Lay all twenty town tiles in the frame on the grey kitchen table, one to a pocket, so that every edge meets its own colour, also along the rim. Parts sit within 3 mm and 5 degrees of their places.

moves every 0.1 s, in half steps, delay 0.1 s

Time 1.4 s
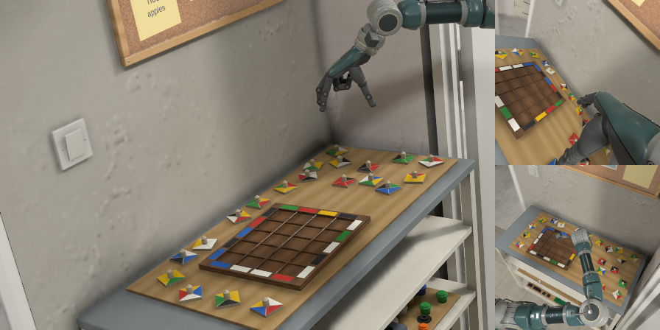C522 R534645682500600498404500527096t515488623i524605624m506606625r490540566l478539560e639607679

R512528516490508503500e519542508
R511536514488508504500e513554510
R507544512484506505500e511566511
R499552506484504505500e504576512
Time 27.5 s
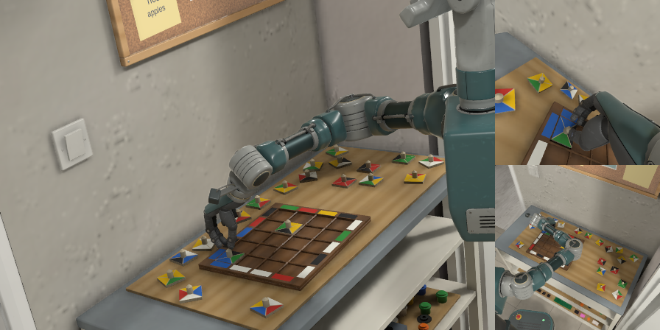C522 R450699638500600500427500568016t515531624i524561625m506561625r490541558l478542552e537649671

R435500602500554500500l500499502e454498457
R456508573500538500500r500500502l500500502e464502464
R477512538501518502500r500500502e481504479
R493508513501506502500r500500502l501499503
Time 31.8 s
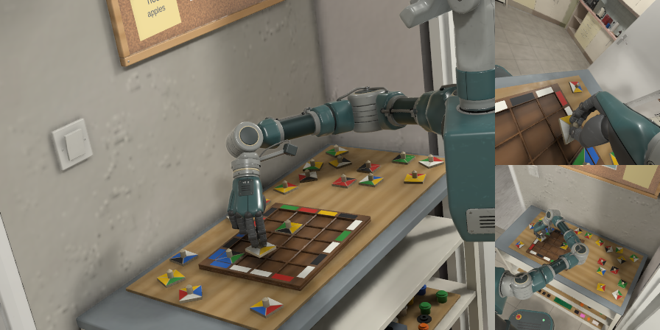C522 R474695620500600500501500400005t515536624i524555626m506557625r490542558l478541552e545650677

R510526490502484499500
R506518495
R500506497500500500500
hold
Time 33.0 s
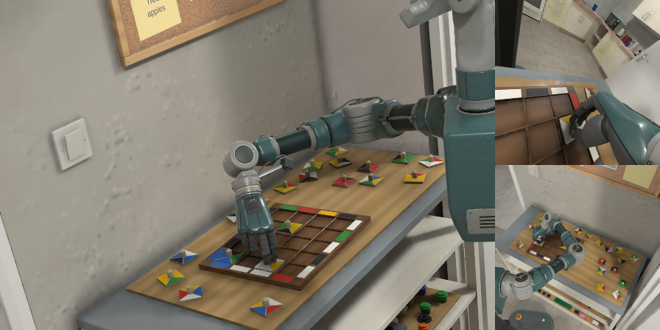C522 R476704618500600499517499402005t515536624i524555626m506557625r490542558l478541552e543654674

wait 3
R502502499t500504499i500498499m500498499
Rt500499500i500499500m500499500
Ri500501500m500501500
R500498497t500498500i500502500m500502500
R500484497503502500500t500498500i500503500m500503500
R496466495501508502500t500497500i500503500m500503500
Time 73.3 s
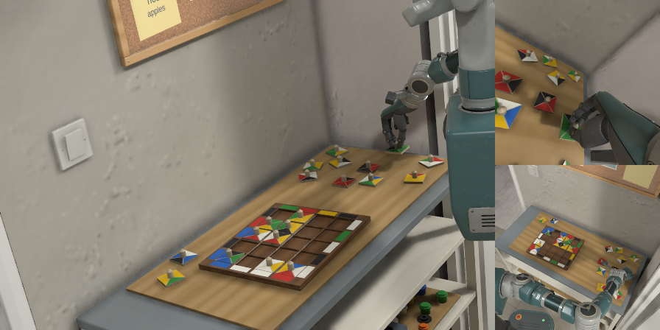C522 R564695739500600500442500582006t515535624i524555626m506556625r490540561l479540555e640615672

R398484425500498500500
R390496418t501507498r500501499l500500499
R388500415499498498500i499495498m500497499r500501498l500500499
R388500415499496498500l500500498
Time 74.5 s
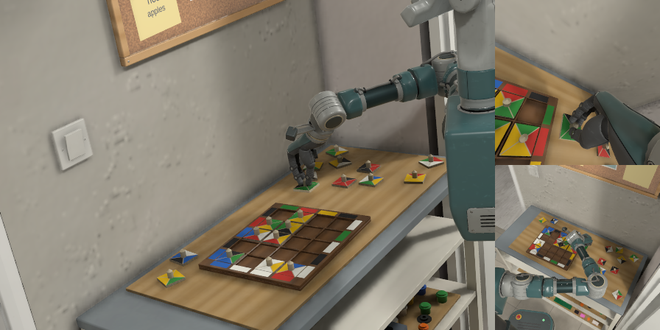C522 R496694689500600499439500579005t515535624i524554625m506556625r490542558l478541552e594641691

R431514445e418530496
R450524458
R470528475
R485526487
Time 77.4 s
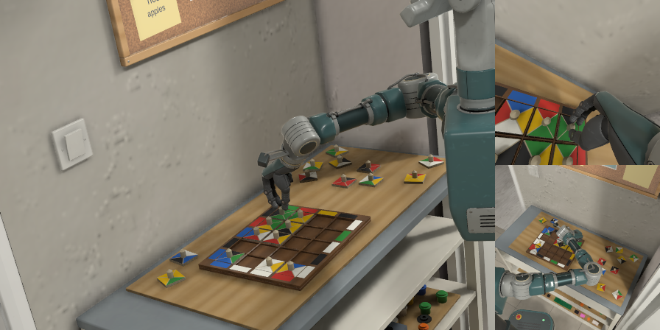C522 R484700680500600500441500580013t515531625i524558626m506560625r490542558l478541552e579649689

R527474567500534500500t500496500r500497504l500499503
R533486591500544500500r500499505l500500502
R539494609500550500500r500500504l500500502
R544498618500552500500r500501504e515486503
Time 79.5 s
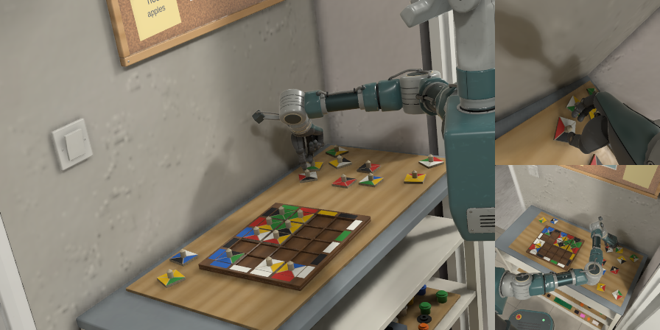C522 R504702738500600500526500597024t515527625i524566626m506567625r490540566l478539560e579647690

R502522499t500505500i500494500m500495500
R502514499t500505500i500494500m500495500
R502506496t500505500i500494500m500495500
Rt500505500i500494500m500495500
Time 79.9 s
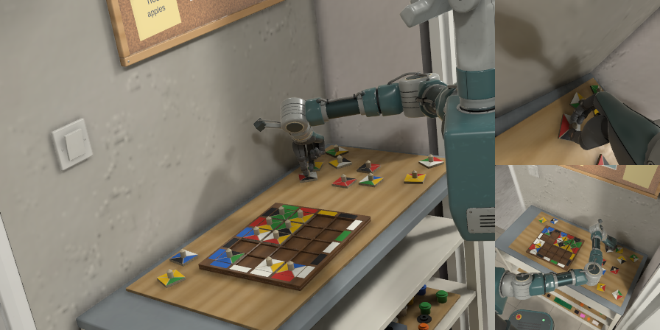C522 R504706738500600500526500597012t515533625i523560626m506561625r490540566l478539560e579649689

Rt500505500i500494500m500495500
R502498499t501503499i500498499m500499499
Rt501508497i499497498m500498498r500501498l501500498
R500496497t501509497m500498498r500500497
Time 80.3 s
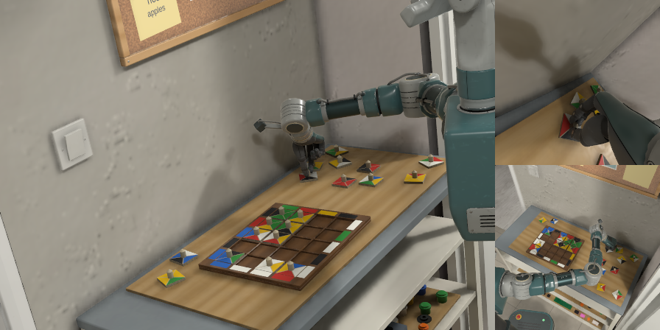C522 R504706738500600500526500597006t515535625i524555626m506558626r490540566l478539560e579649689

R502480496i499496499m500496499l501500497
R501460492500498500500t500506499r500500497
R500448480500486500500r500500497l500500498
R494446464500470500500l500500498
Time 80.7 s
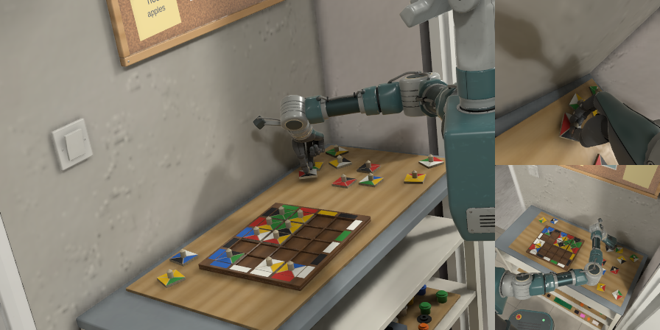C522 R504703737500600500525500597005t515537625i524556626m506559626r490540563l479539557e579648690

R491456446500448500500i500497499r500501498l500501498
R487468431500430500500
R486484420500414500500
R484492411498404501500t501508497i499497499m500495498l500500499
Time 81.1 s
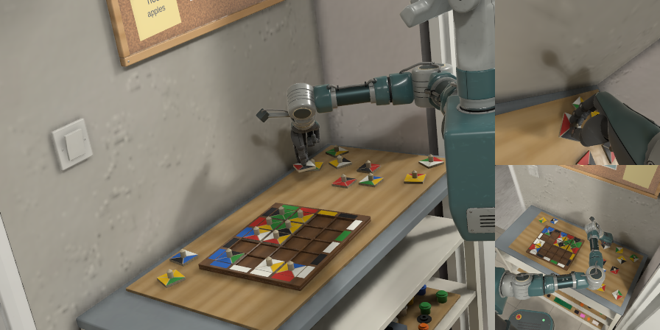C522 R502694728500600501492499600005t515536625i524555626m506558626r490541560l479540555e589643691

R483498407498400501500r499501499
R483498407498400501500t501509497r499501498l500500499
R483500407500400500500i499496499l500501499
R481500408500400500500t501508498l500501499
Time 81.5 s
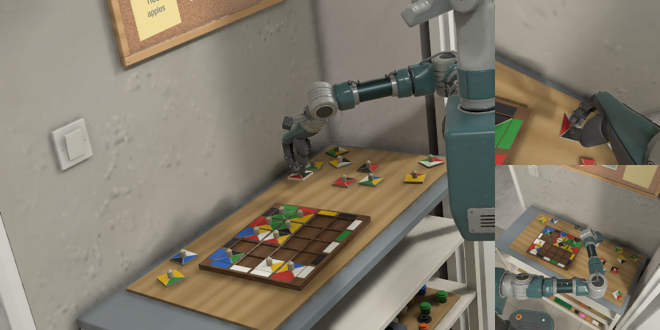C522 R499693710500600500430500571005t515537624i524555626m507558626r490541559l478540554e600638691

R481498408498400501500r500501499
R481498408498400501500
R481500408498402501500
R480500409498400501500e457514506
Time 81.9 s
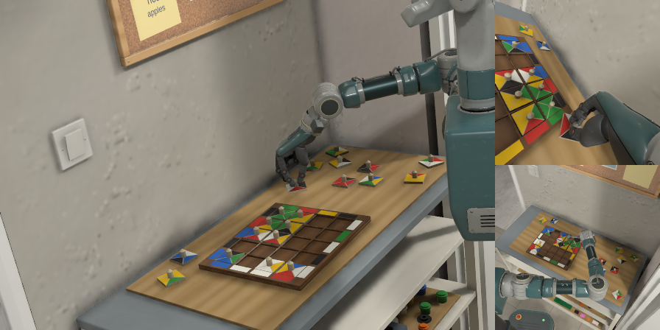C522 R495693691501600501400501508005t515536625i524554626m507558626r490542558l478541553e602638690

R480500409498400501500
R478496408498400501500
R482500405499400498500
R482498405500400500500
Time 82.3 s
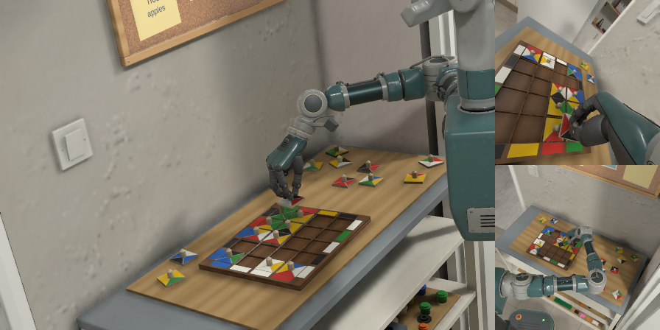C522 R491693670500600500425500434005t515536625i524554626m507558626r490542558l478541553e587644691

R481498408498400501500t501507498i499497499
R483500407500400500500
R481500408500400500500t501506498i499498499m499496498r500500501l501499500e383520467
R482498410500402500500l501499501
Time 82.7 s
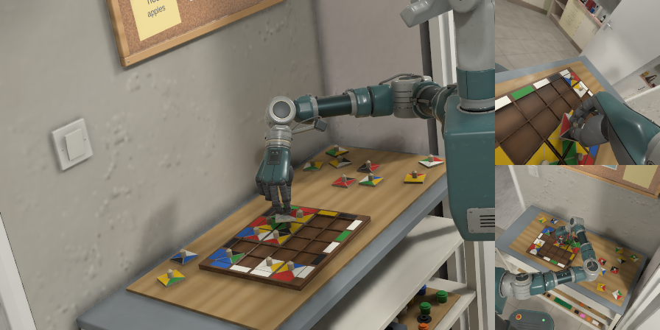C522 R488693653500600500478500402005t515536625i524555626m507558626r490542558l478541553e571649688

R485500416500408500500t500507498r500499501
R486506424500418500500
R490516442500436500500i499496499
R494524457502452499500t500508498m500496498
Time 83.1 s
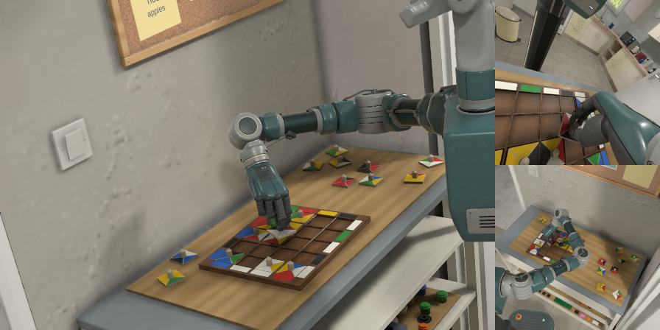C522 R484694636500600499543500410005t515536625i524555626m506558625r490542559l479540553e548652678

R499530473502472499500l500500499
R499526486500488500500i499496498m500495498r500501499
R501516494500496500500l500501499
R500506497
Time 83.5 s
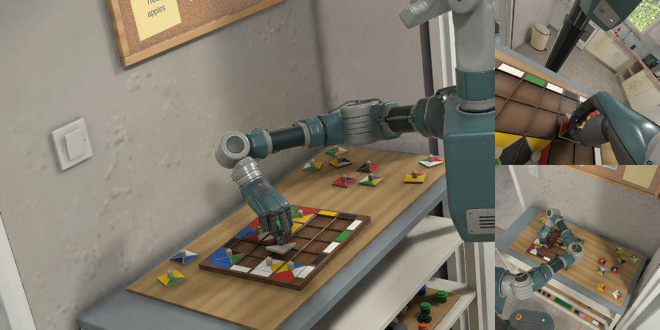C522 R483699630500600499563499423005t515536625i524554626m506558625r490542558l478540553e541655673

R502502496
hold
hold
hold
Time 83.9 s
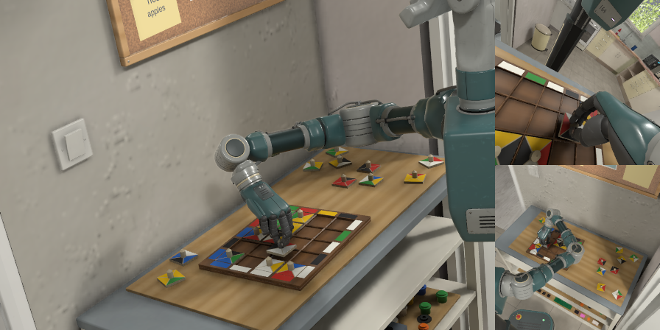C522 R483700630501600500564499423005t515536625i524554625m506558625r490542558l478541552e541655673

R504506499501492502500e497494500
R507512499501484502500
R506516498500486500500
R505516496
R503512498500498500500
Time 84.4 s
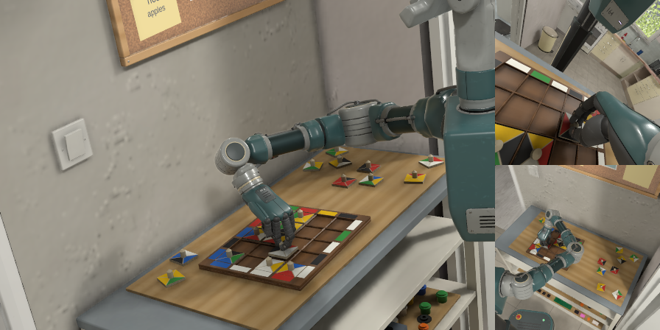C522 R484702630500600500569500428005t515536625i524554625m506558625r490542558l478541552e540655672

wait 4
R500502497t500504499i500499500m500498499
Rt500499500i500499500m500499500
Ri500501500m500501500
R500500497t500498500i500502500m500502500
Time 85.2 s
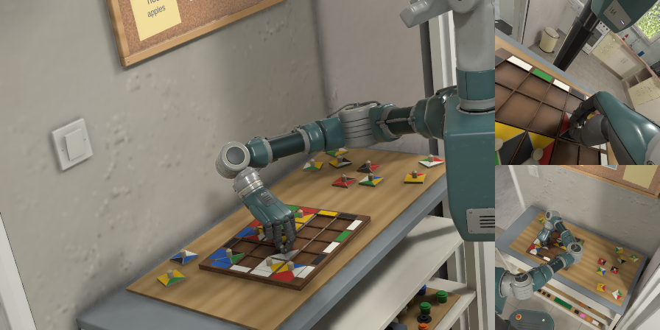C522 R484704630500600500570500429006t515536625i524555626m506558625r490542558l478541552e540656672

R500484497500504500500t500498500i500503500m500503500
R498464497500510500500t500497500i500503500m500503500
R482456496500526500500t500493500i500509500m500508500r500499503l500499502
R462462494501544502500t500492500i500511500m500508500r500498504l500499504
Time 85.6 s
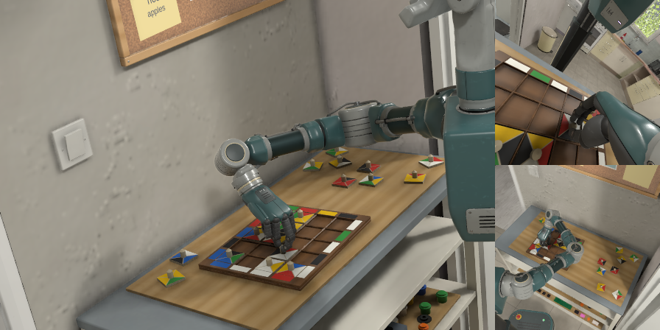C522 R483700630500600500566500425012t515532625i524558626m506561626r490542558l478541552e540654672

R435474492501566502500m500506500r500499503
R416486490500582500500r500500502l500500503e485494491
R400494489498592501500r500500502e484494490
R393498490501598502500l500500502
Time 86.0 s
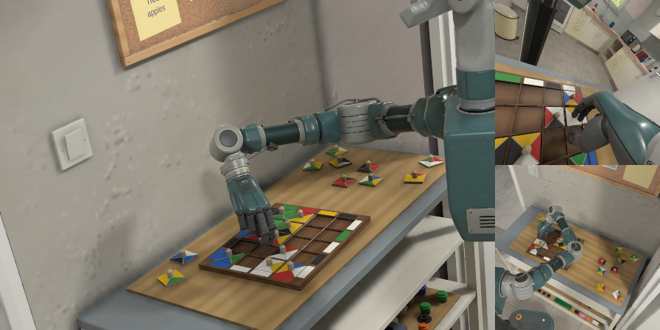C522 R471696629500600500531500405028t515525625i524568626m506568626r490541562l478540556e538653671

R389498491501600502500r500500502
R388498486500600503500r500500502l501500501
R386498488500602503500
R389500488501600502500l501499501e468486472
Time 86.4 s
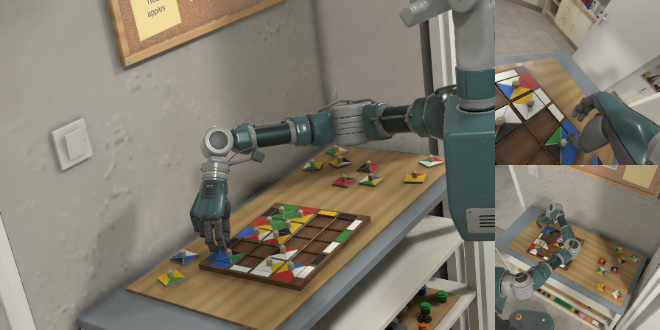C522 R449695626501600500462500408029t515525625i524568626m506569626r490541564l478540558e534652668

R397500489501592502500r500499501e464478467
R410500489502582503500
R429506490502566503500
R448514492502550503500
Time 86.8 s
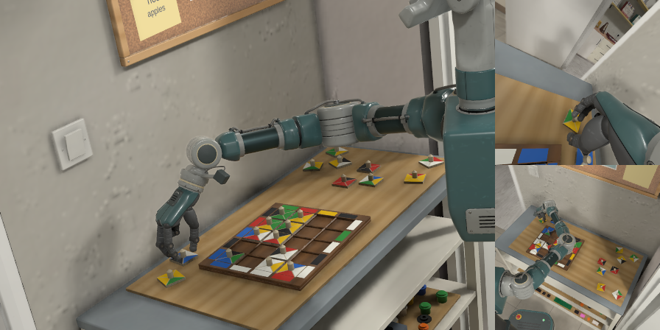C522 R425696624501600500410501456029t515525625i524568626m506569626r490540566l479539559e524648659

R469516496501530502500
R486516498501514502500
R496510498
R500504497501502502500
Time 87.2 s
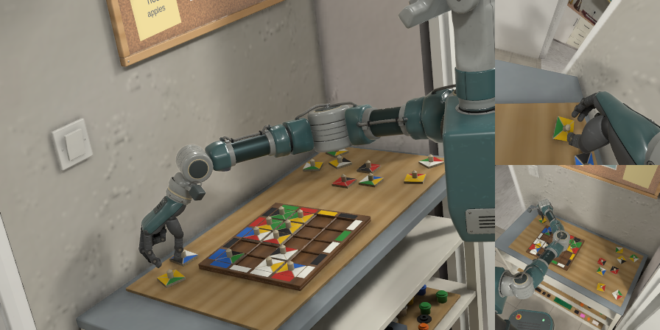C522 R419699623501600500404500474029t515525625i524568626m506569626r490540566l479539559e522649655

hold
hold
hold
R502512496t500508500i500494500m500495500
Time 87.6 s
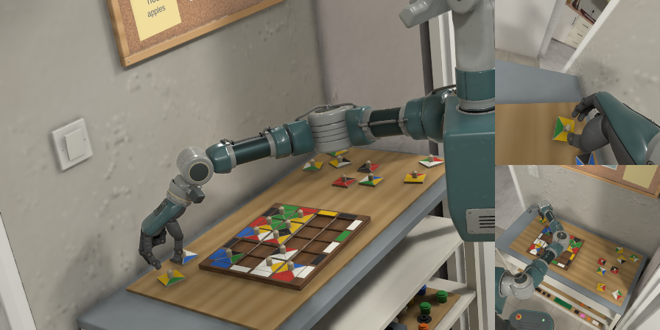C522 R419699623500600500403500474029t515525625i524568626m506569626r490540566l479539559e522649655

R502526496
R502532496i500494500m500494500
R502526496t500507500i500494500m500494500
R502514496t500506500i500494500m500494500
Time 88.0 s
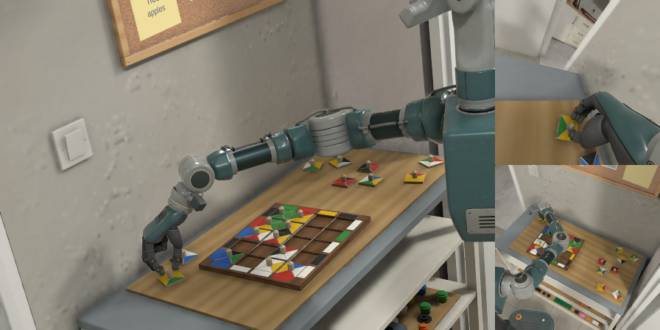C522 R419704623500600500403500474015t515532625i524562626m506563626r490540566l479539559e522651655

R500506497t500507500i500494500m500494500
R502500499t500507499i500493499m500494499
Rt501505498i499497499m500498499
Rt501509497i499496498m500497498r500500499l500500499
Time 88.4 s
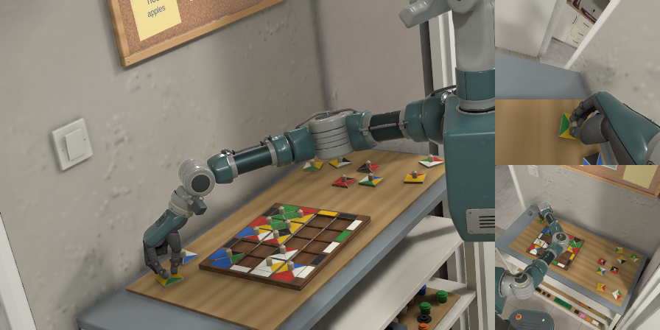C522 R419706623500600500403500474005t514537626i525557626m506557626r490540566l479539559e522652654

Rt501511496i498496498m500497498r500500497l500500497
R503496498l501500497
R505480496r500500497
R510460500t501509497i499494498m500496498r500500497l501501498
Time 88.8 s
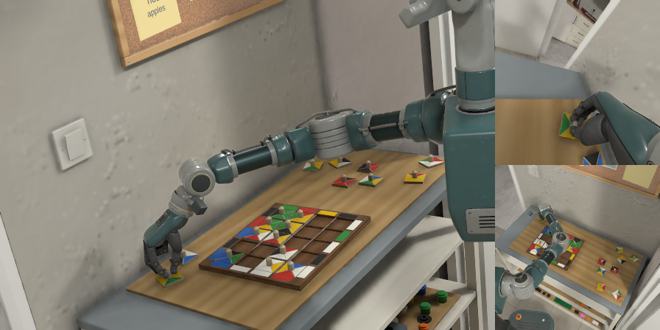C522 R419705623500600500403500474005t515538625i524558626m506558625r490540563l479539556e522652655

R526448507500506500500e516472530
R549448520500514500500r500500497l500500498
R576456532500526500500r500501497l500500498
R599468539499536498500
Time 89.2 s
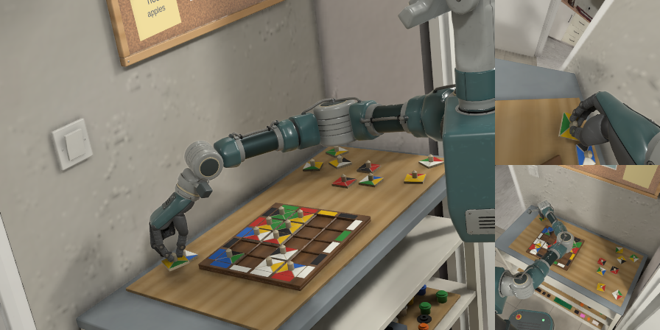C522 R428695627499600500401500484005t515538625i525557626m506558625r490540559l479540554e529646665

R617484546499544498500
R628496553500548497500r500501499l500501499
R633502556500550497500
R633502556500550497500e602492555
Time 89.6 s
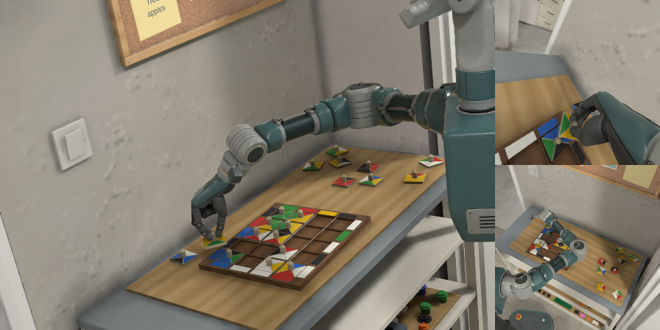C522 R453693639499600500401499517005t515538625i525557626m506558625r490541558l478541553e549645680

R632502554500550497500e600488546
R632500554500550497500e602488539
R633500556500550497500e603490531
R630500556500550497500e604484525
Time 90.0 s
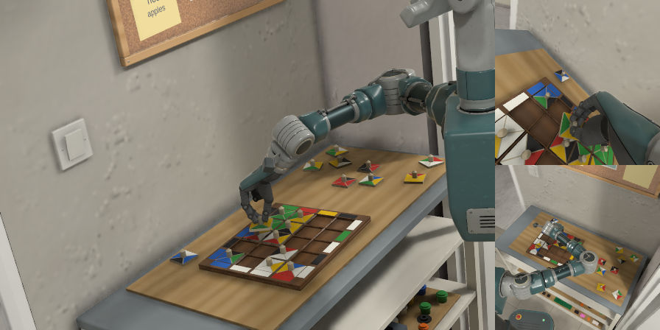C522 R476693650499600500412499547005t515538625i525557626m506558625r490541558l478541552e565643687

R621502550500546497500
R606506544500542497500
R586516535500534497500
R564526526500524497500
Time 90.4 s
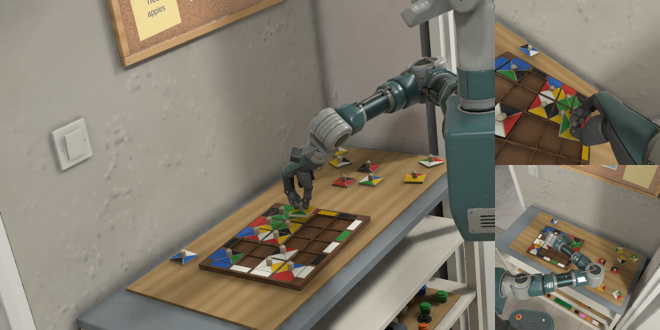C522 R500693660499600500431499572005t515538625i525557626m506558625r490541558l478541552e585640691

R538530516500514497500
R521528507
R508518501
hold
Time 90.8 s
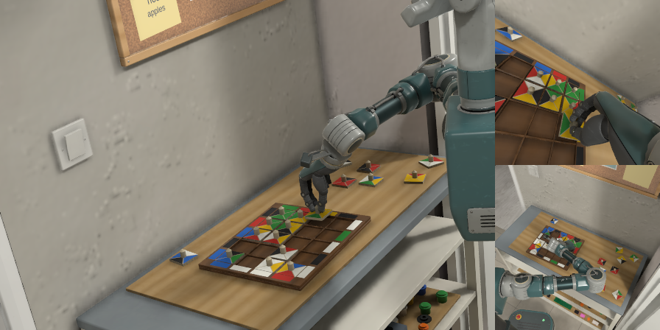C522 R507699664500600500437500578005t515538625i525557626m506558625r490541558l478541552e592640691

hold
Rt502509498r499501499
hold
hold
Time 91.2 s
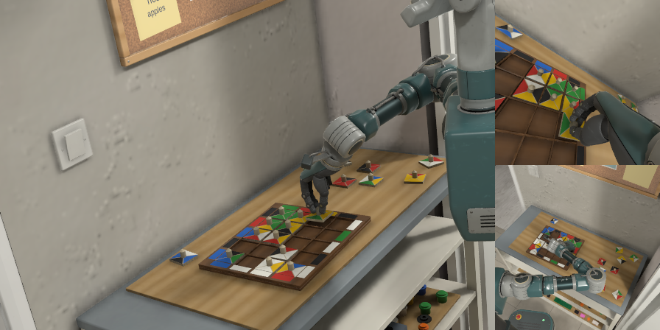C522 R507700664500600500437500578005t515538625i525557626m506558625r490542557l478541552e592640691

R502504499500498500500
R502512499501494502500
R502516499501494502500
R502514496
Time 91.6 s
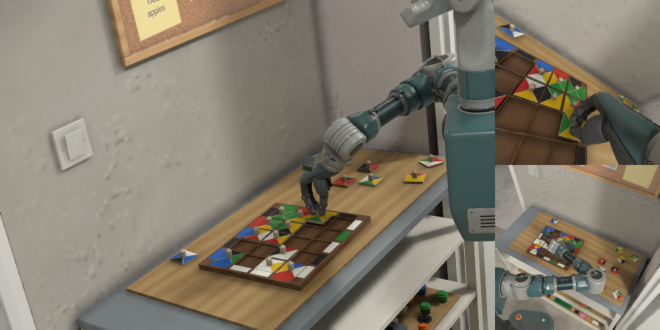C522 R507702664500600500435500576005t515538625i525557626m506558625r490542557l478541552e593640691

R503510498
hold
R500502497
hold
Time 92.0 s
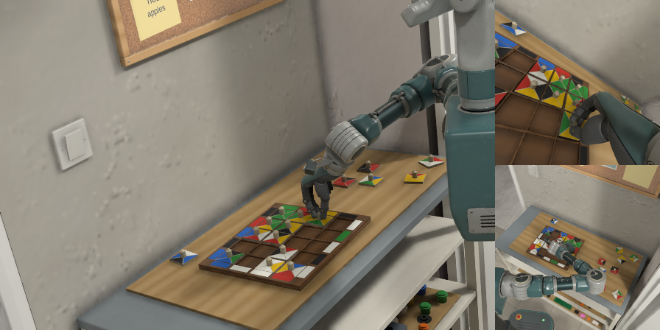C522 R507703664500600500435500576005t515538625i524557625m506557625r490542557l478541552e593641691

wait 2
Rt501505498i499498499m500498499
R500502500t500501500i500500501m500500501
Rt500499500i500501500m500501500
R502498499t500499500i500502500m500502500
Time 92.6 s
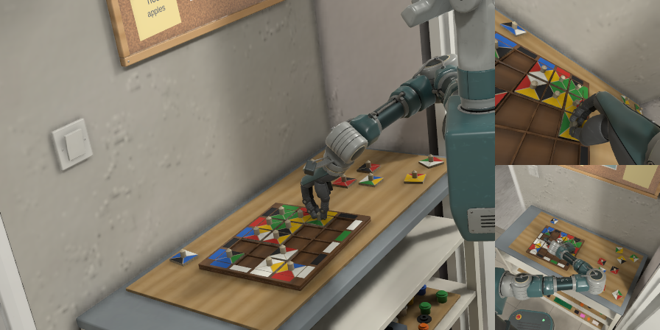C522 R507704664500600500435500576007t515535626i524558626m506558625r490542557l478541552e593641691

R503484498t500499499i500502499m500503499
R504468502500502500500t500498500i500503500m500504500
R515462516500508500500t500491499i500508500m500508500r500498502l500499502
R530466535500512500500t501490499i500510500m500510500r500499504l501498503
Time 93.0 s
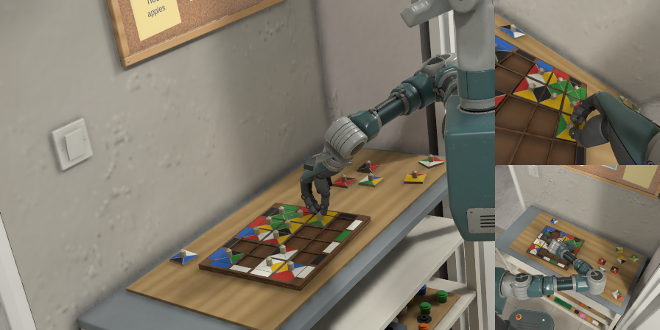C522 R507700665500600500435500576012t514534625i524560625m506561625r490542557l478541552e594640691

R547478560500516500500i499507500m500507500l501498503
R563488580500522500500m500502501r500500502l501498503
R574494597500526500500t500499500r500500502
R579498604500526500500m500499500r500500502l500500502
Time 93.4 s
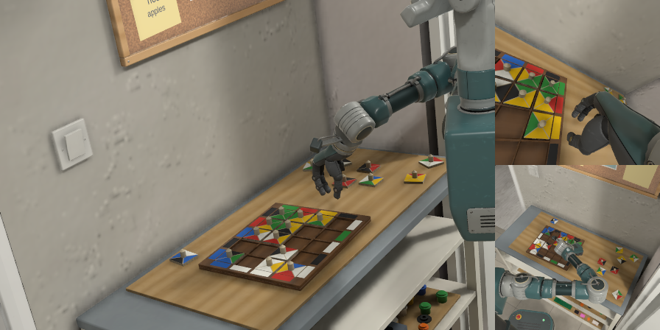C522 R520696682500600500448500586029t515525624i524568625m506569626r490541561l479538557e611634689

R581498607500526500500r500500502l500500502e588474469
R581498604500526500500r500500502
R575498596501524502500r500500502
R567502585502522499500r500500502l500501501
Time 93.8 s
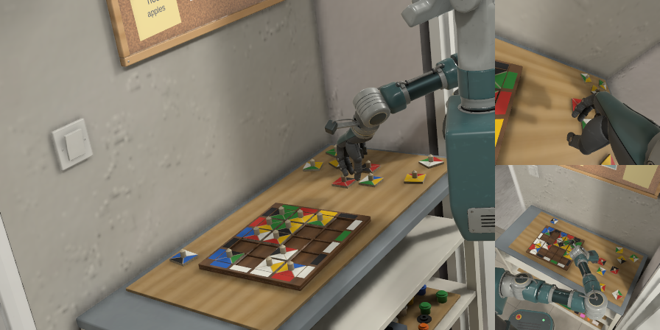C522 R534696701500600499463501593028t515525624i523568626m506568625r490541564l479538558e624630684

R550508567502516499500r500500502
R537514550502512499500
R523516530501508502500
R513514513
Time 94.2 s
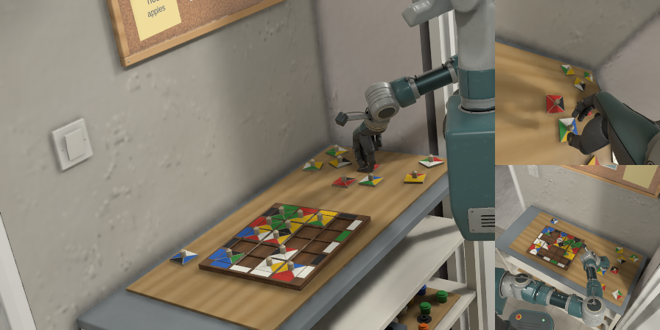C522 R544698715500600500473500596028t515525624i523568626m506568625r490541566l478539559e631626680

R505508503
hold
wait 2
R500500497
hold
